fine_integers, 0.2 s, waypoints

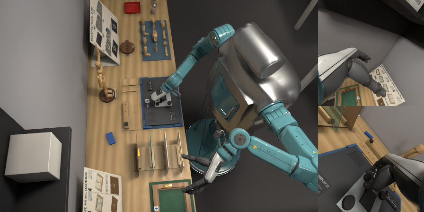R 383 -241 54, -1 0 -100, 100 -9 -1, 17, tips 13 24 124, 18 68 126, 7 45 69. L 510 309 609, 79 -37 -49, -37 -92 11, 96, tips 15 12 123, 21 -106 124, 4 -106 125. Base. Camera 705 472 1591, -19 -40 -90, -92 38 3
38270,-24104,5405,-23188,-21155,87,1662,1295,2449,12444,1833,6757,12596,689,4464,6937,51001,30948,60853,24640,-3914,13974,9600,1516,1196,12310,2120,-10563,12425,408,-10617,12530,0,0,0

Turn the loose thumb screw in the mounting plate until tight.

38271,-24078,5405,-23242,-21124,12,0,385,3760,12427,2749,5441,12510,688,4461,6869,51000,30965,60847,24656,-3895,13946,9600,1516,1196,12310,2120,-10563,12425,408,-10617,12530,7,-56,-1
